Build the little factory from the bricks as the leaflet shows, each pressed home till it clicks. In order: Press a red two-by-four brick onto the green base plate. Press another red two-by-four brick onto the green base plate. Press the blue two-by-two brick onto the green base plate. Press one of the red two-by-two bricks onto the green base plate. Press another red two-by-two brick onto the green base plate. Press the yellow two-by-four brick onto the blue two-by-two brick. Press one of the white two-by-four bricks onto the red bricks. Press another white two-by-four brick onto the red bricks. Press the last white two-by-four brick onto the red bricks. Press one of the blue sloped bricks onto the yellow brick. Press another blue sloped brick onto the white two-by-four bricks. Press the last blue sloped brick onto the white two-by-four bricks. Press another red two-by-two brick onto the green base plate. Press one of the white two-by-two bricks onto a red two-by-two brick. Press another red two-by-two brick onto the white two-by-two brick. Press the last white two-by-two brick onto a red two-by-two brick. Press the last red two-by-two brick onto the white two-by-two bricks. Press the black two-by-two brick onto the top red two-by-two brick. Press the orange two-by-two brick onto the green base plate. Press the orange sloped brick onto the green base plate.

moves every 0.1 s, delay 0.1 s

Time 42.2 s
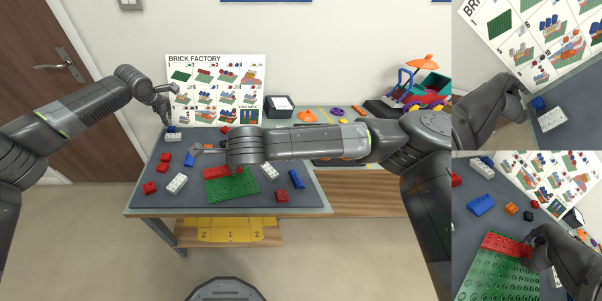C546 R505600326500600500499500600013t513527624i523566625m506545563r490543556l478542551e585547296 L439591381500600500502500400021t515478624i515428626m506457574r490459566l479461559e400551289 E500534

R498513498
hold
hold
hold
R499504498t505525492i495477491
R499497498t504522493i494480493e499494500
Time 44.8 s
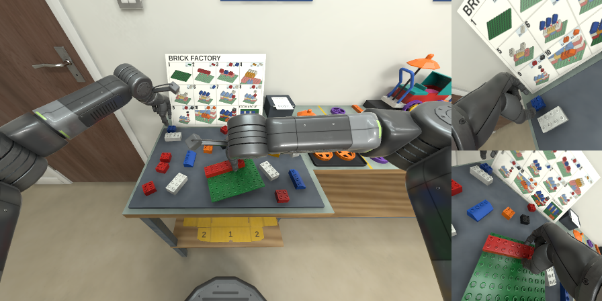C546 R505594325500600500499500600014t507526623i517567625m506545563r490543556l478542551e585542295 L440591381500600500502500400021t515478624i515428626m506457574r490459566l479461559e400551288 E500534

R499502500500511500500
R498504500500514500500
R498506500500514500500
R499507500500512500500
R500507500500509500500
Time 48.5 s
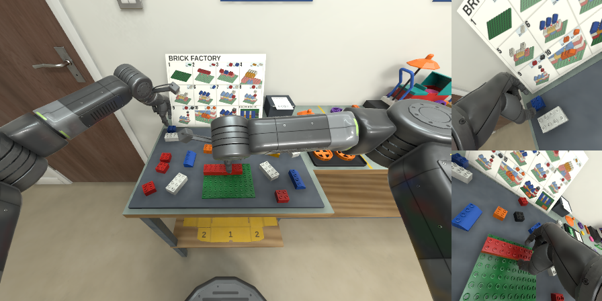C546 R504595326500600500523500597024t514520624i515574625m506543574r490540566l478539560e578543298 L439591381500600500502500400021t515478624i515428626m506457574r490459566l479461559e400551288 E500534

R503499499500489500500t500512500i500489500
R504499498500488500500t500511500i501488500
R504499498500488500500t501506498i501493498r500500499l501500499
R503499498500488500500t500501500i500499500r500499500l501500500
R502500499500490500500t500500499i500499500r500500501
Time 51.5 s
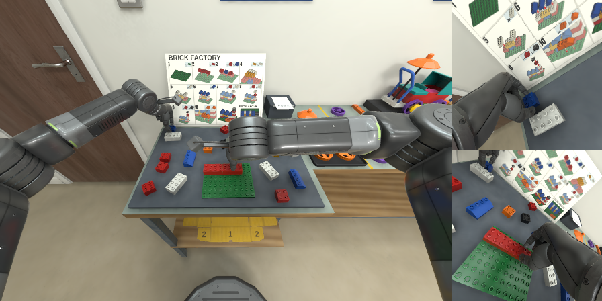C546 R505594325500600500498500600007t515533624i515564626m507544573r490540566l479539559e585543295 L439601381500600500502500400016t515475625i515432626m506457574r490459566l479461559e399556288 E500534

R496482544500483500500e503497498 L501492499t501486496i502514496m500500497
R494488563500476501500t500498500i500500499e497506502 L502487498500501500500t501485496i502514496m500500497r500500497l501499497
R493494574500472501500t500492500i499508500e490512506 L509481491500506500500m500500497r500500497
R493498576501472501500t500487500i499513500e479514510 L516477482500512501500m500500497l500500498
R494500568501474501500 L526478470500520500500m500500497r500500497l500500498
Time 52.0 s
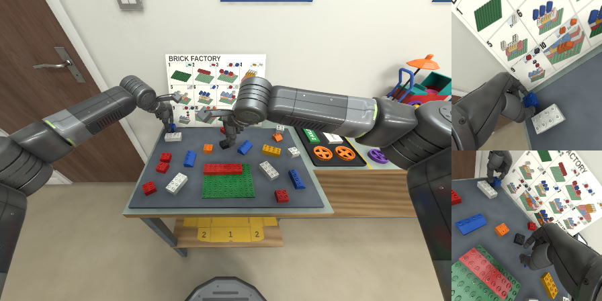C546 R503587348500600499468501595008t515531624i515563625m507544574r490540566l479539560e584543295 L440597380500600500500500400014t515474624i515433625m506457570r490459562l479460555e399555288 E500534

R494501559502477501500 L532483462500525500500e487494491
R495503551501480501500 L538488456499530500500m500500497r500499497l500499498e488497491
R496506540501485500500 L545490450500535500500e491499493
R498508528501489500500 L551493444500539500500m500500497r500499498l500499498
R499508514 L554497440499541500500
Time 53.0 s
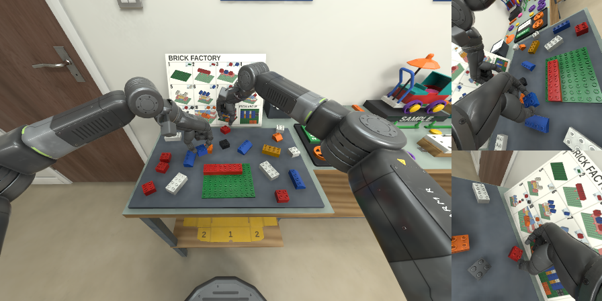C546 R499591380500600500433500574024t515520624i515574625m507544574r490540566l479539560e563550301 L481589334499600501410499456015t515474624i515433625m506456563r490458556l478458551e395555284 E500534

L538501459499529499500e522507514
L524503473499519499500
L512506486
L504508494500503500500
L501508499
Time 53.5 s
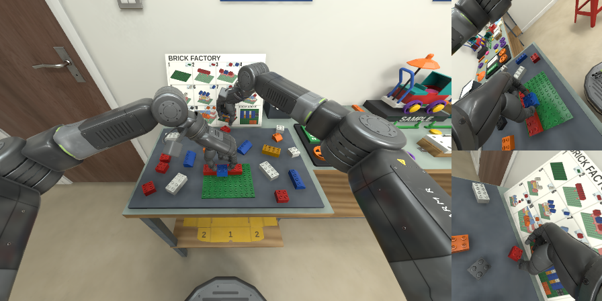C546 R499591380500600500433500574024t515520624i515574625m507544574r490540566l479539560e563550301 L497590317500600500400500497015t515474624i515433625m506456563r490458556l478458551e403557290 E500534

L501505500
hold
L500500499
hold
hold
hold
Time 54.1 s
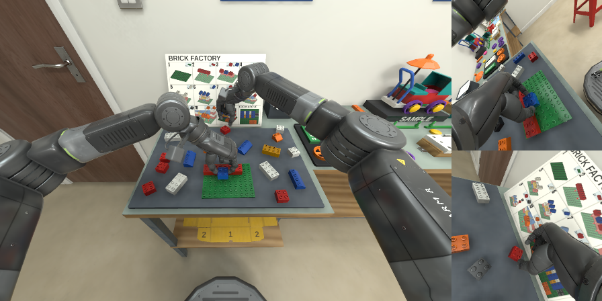C546 R499591380500600500433500574024t515520624i515574625m507544574r490540566l479539560e563551301 L497593317500600500400500498015t515474624i515433625m506456563r490458556l478458551e403559290 E500534

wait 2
L501504500
L501509501
L501513501
L501513501
L501511500
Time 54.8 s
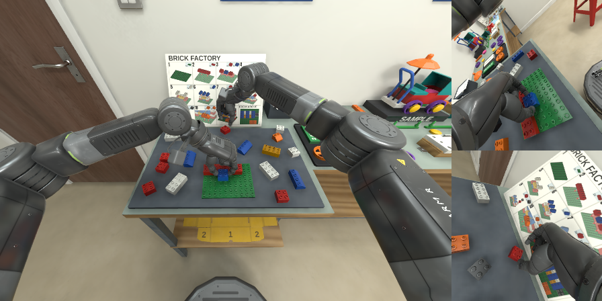C546 R499591380500600500433500574024t515520624i515574625m507544574r490540566l479539560e563551301 L497597317500600500400500498015t515474624i515433625m506456563r490458556l478458551e403560290 E500534

L500508500
hold
hold
L500503500
hold
hold
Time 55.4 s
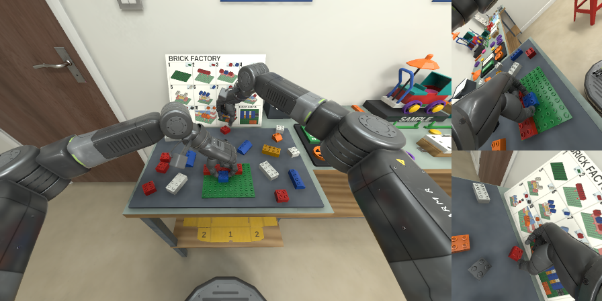C546 R499591380500600500433500574024t515520624i515574625m507544574r490540566l479539560e563551301 L498599318500600501400500498015t515474624i515433625m506456563r490458556l478458551e403562290 E500534

L499501499t502478493i503522493l500501501
R501499499 L498500499t503470489i505529489r500499500
L498500499500499500500i505530489m500499500
L498500499l501500500
L499500498i504530488
L501501497
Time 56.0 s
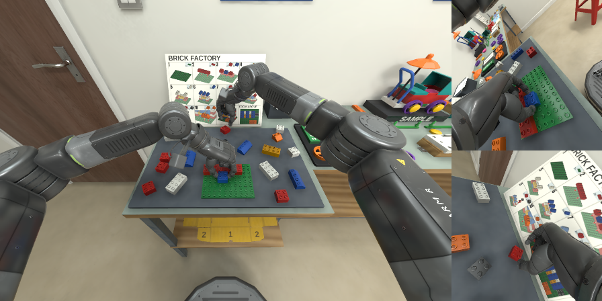C546 R500591380500600500433500574024t515520624i515574625m507544574r490540566l479539560e563551301 L497599318500600501400500497014t517473624i521433626m506455563r490457556l478459551e402562289 E500534

hold
L501502500t504472490i505528489
L501504500t504473491i505526491
L501506499t504475491i505525491
L501508499t504475492
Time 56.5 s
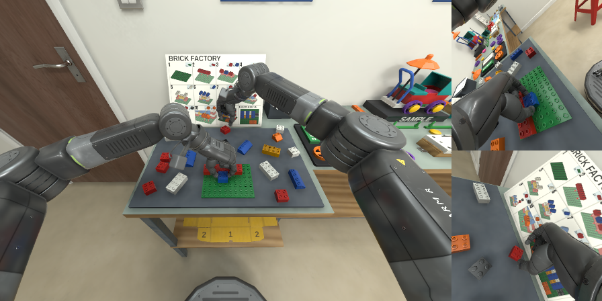C546 R500591380500600500433500574024t515520624i515574625m507544574r490540566l479539560e563551301 L497600318500600501400500497014t515473624i516433625m506455563r490457556l478459551e403563290 E500534

L501509499t503476492
L500507498t503472490i502527489
L500507498t503470489i502529488
hold
Lt504470489
hold
R500504500 L500505498
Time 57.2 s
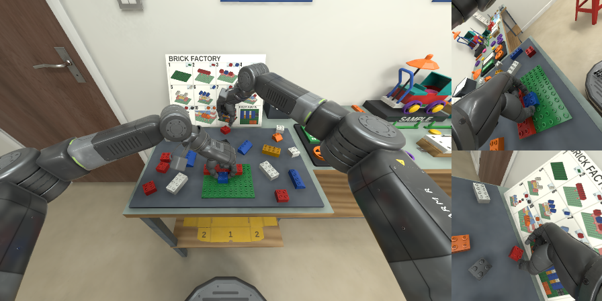C546 R500591380500600500433500574024t515520624i515574625m507544574r490540566l479539560e563551301 L497600318501600501400501497014t516473624i518434625m506455563r490457556l478459551e403563290 E500534

R499513500 L500502498
R499521500500501500500 L500500498t502484496i501515496
R500522499 L500499498t500501500i500501500
R501516499 L500498498i500499500
R501510499 L500498498t500501500i500499500
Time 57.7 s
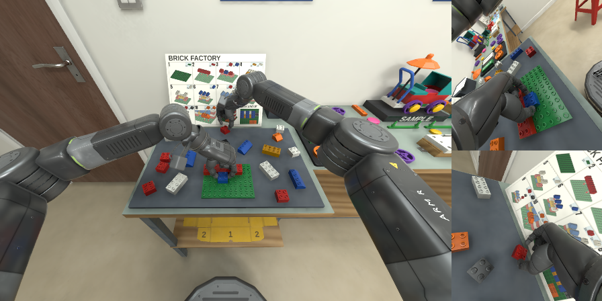C546 R499598380500600500434500575024t515520624i515574625m507544574r490540566l479539560e563554301 L497600318500600500400500497016t516474624i518433626m506455563r490457556l478459551e403563289 E500534

R501505499t500505500i500495500 L500494499t500501500i500499500
R500503498i500490500 L501489499t500502500i500498500
Rt500505500i500495500 L495483500500501500500t500505500i499495500m500501504r500502503l500501501e498490500
Rt500504500i500495500 L486478502500503500500t500504500m500500506r500503504l500502505e493488497
Ri501496499 L468476506500505500500i498498500m500500506r500502507e483490490
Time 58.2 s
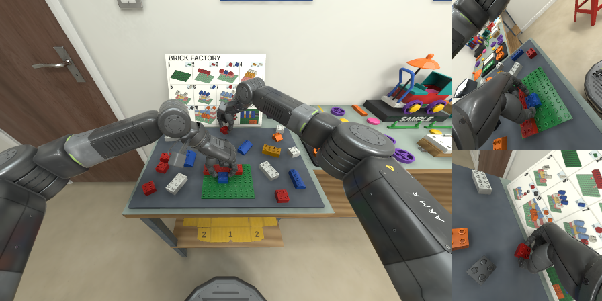C546 R499602380500600500434500575017t515524624i515568626m507544574r490540566l479539560e563556301 L497597317500600500400500497021t515478624i517429626m506455564r490457557l478459551e402561289 E500534

R500498499t501508498i502490498m500500498r500501498l500500498 L448477509500508500500m500500506l500501503e474495483
R500495499t501513497i502485496m500500497r500500497l501500497 L433483512500510500500m500501505r500500504l501500502e469498477
R500490499t501514496m500500497 L428489513500511500500m500501504l501500502e471500477
R499483493500498500500t501515496i501485496m500500497r500500497l501501497 L428494513500511501500r500500502e476501479
R498478484500494500500m500500497r500500497 L429498512499511501500l500500502e481501482
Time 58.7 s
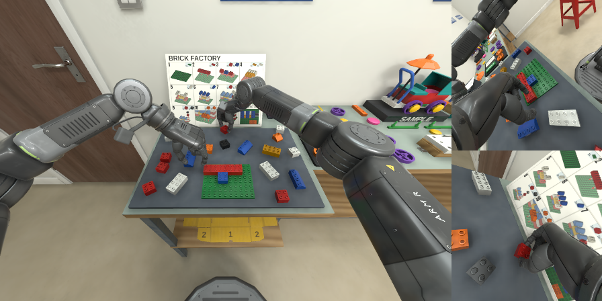C546 R499600380500600500434500575015t515525624i515567625m507544571r491540564l479539557e563555301 L472588322501600501401501510024t515480624i515427626m506456573r490460564l479461557e390558281 E500534

R494475468500488501500i502485496m500500497l500500498 L440499510499510501500r500500501l500500502
R491477449500481501500m500500497r500500497l500500498e530493495 L457501507500507501500
R487484434500475500500e532498494 L476504504500505501500
R487490429500472500500m500500497r499500497l500501498e528501494 L491507502
R486495429499472500500e520505495 L498508500
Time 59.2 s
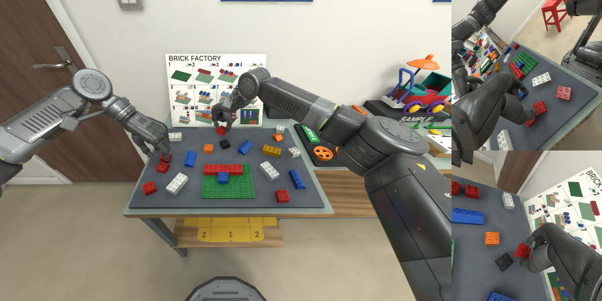C546 R495591363500600501418500557015t515525624i515567625m507544567r491540559l479540554e575552299 L447588327500600500403500524024t515480624i515427626m506456574r490460566l478461559e384559274 E500534

R485498428499472500500m500500497r500501498l500501498e516506495 L501507500
R484498428499472500500e509507497 L501504499
R485499429499472500500e505507498
R488500440499476500500m500501499r499501499e500507500
R491502455499482500500e499506500
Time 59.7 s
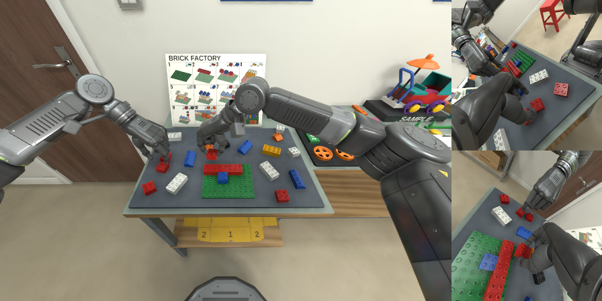C546 R488589329500600501401500515015t515526624i515567625m507544564r491541557l479541551e582554297 L446591327500600500403500525024t515480624i515427626m506456574r490460566l478461559e383560274 E500534

R495504473499490501500
R498507488r500502499
R500508496499499500500
R501507499
R501504500
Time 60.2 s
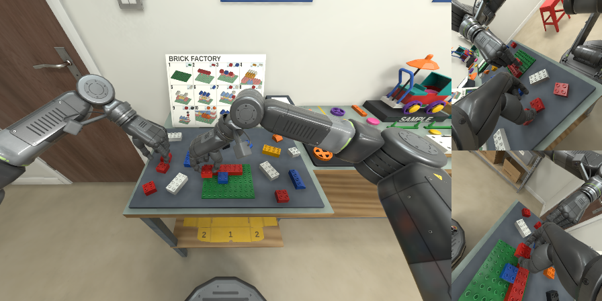C546 R485592317500600500400500498015t515526624i515567625m507545563r490543556l478541551e582557297 L446591327500600500403500525024t515480624i515427626m506456574r490460566l478461559e383560274 E500534

hold
hold
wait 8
L502499500
hold
hold
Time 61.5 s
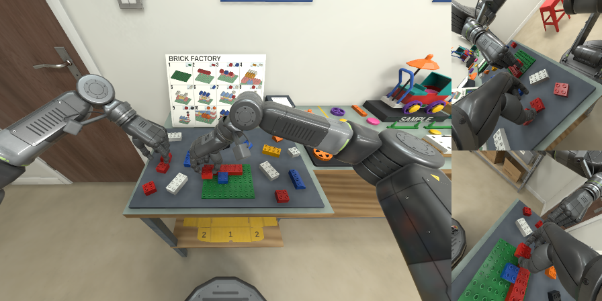C546 R485593317500600500400500498015t515526624i515567625m507545563r490543556l478541551e582558297 L446591327500600500403500525024t515480624i515427626m506456574r490460566l478461559e384560274 E500534

hold
R501503498
R501508497
R501512498
R501513500
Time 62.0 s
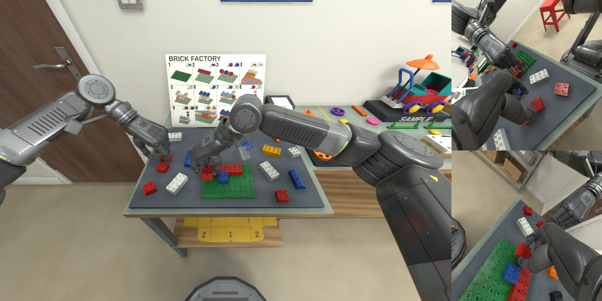C546 R485595317500600500400500498015t515526624i515567625m507545563r490543556l478541551e582558297 L446591328500600500403500525024t515480624i515427626m506456574r490460566l478461559e384560274 E500534

R501511500
R501508500
hold
R501501499
hold
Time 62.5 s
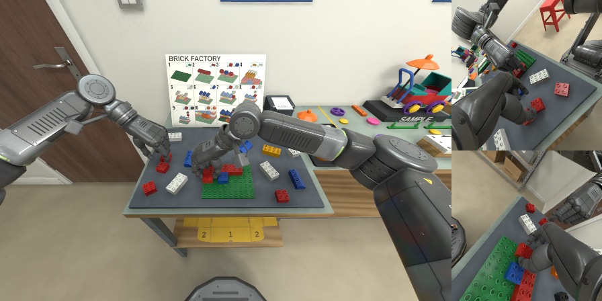C546 R485600317500600500400500498015t515526624i515567625m507545563r490543556l478541551e582561297 L446591328500600500403500525024t515480624i515427626m506456574r490460566l478461559e384560274 E500534

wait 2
R501503499t501522494i504477492r500500501
R501506498t502529490i505470488
R501508498t503530489i506470487
R501510498t502531489i504470487r500500499
hold
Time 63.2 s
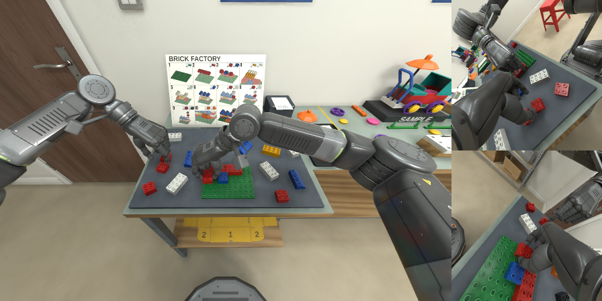C546 R485601317500600500400500498015t515526624i515566625m507545563r490543557l478541551e583562297 L446591328500600500403500525024t515480624i515427626m506456574r490460566l478461559e384560274 E500534

L500499499
hold
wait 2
R502504498 L499501500
R502501498t502523493i503478492 L498504501
R501499498t501508498i501492498 L497510502
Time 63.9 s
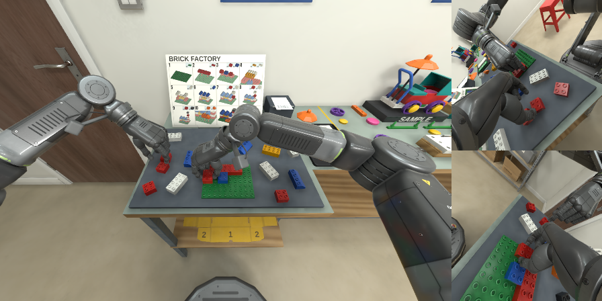C546 R485601317500600500400500498015t515526624i515566625m507545563r490543556l478541551e582562297 L445592328500600500403500525024t515480624i515427626m506456574r490460566l478461559e384560275 E500534

R500499499t500499500i501500500 L498514501
R500498499t500499500i501501500 L500518500
R500496498t500499500i500502500 L501518499
R500492498t500498500i500502500 L501514499
R502486499 L501508499t500498500i500504499
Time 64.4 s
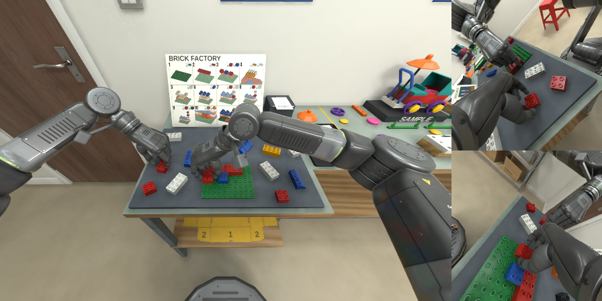C546 R485600317500600500400500498019t515523624i516568625m507545563r490543556l478541551e582562297 L445600328500600500403500525024t515480624i515427626m506456574r490460566l478461559e383563273 E500534

R510479504500502500500t500498500e506487499 L501503499t500492500i500506499
R521476510500504500500t500499500i500501500m500499503r500499502l500499502e514486496 Lt500490500
R539476520500508500500t500501500m500499506r500499504l500499503e527488490 L501500499t499496500i499503500
R554480528500510500500t500498500i499504500r500497505l501497504e535493485 Lt499500500i500501500
R563486533500512500500t500493500i499510500m499500506r500499506l501499505e539496481 L501499499t501495499i501506499m500500499r500500499l501500499
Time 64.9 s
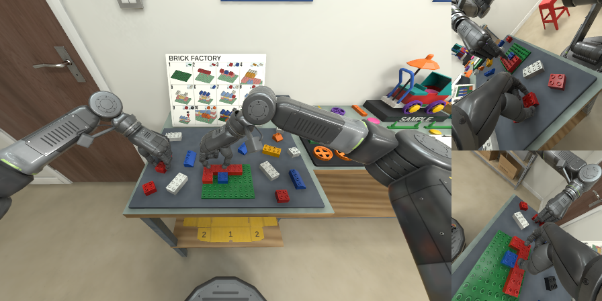C546 R495590322500600500400500505020t515522624i516570625m507544567r490542559l478540553e588556295 L445601328500600500403500525016t515475625i515430625m506456574r490460566l478461559e383564273 E500534

R564492533500512500500t500487500i499514500m499500506e536499480 L501497499t501489497i502512497m500500497r500500497l501500497
R563496533500513500500t500484500i500516500r500500504l500500503e532500480 L500492499t501486497i501513497e501494501
R564497533500513500500 L502487499t501486497i501513497m500500497r500500497l501500497
R563499532500512500500r500500502l500500502 L510480497500499500500m500500497r500500497l501500498
R560500531501511500500 L523477495500498500500i502513497m500500497l500500498
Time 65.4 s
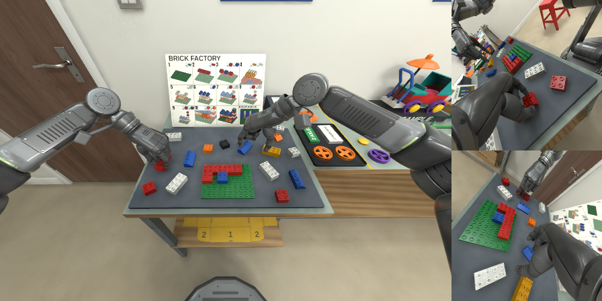C546 R525587339500600500403500526046t515505624i515589625m506544574r490540565l479539558e604556285 L445598328500600500403500525014t515474624i515432625m507456570r490460562l479461556e383563273 E500534

R547501525501509500500 L543477492500495500500m500500497r500500497l500500498
R531502516500507500500 L560481489500493500500e518493519
R515505507 L569487486500492500500m500500497r500499497l500499498e523493522
R506507502500501499500 L571491486500492500500e527494524
R500507499 L571496486500491499500m500500497r500499498l500499498e531496525
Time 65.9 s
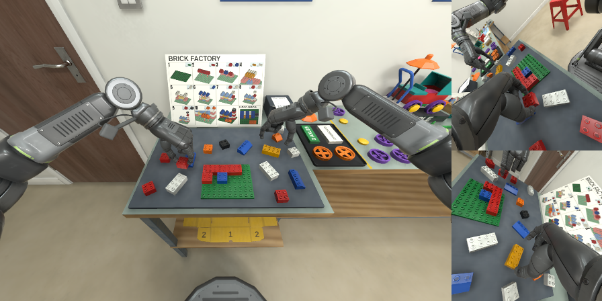C546 R542589348499600500407499537048t515503624i515589625m506544574r490541566l479539560e610557281 L469590324499600500401499515014t515474624i515432625m507456566r490460558l479460553e389560280 E500534

R499506499 L571498486500491499500
L569499486501492499500
L566499487501492500500m500499499r499499499l500499499
L551500490500494500500
L534502492500496499500e523496511
